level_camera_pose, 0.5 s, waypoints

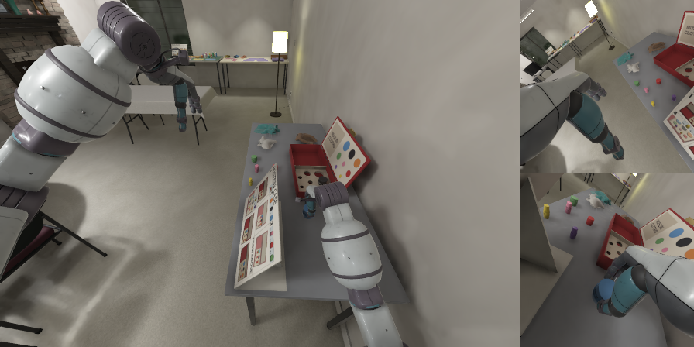R 223 643 487, 0 100 0, 15 0 99, 49, tips 22 22 153, 30 92 155, 5 91 154. L -236 245 566, 0 100 0, -5 0 -100, 119, tips 21 13 152, 30 -130 154, 6 -130 154. Base. Head 3 41. Camera 741, 0 66 75, 100 0 0
R556661372500600500515500599049t500500500i500500500m500500500 L441561392500600500495500400119t500500500i500500500m500500500 B500500500 E500500

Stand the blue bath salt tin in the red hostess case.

R566651387500600500516500599034t501511498i500493499m500496499
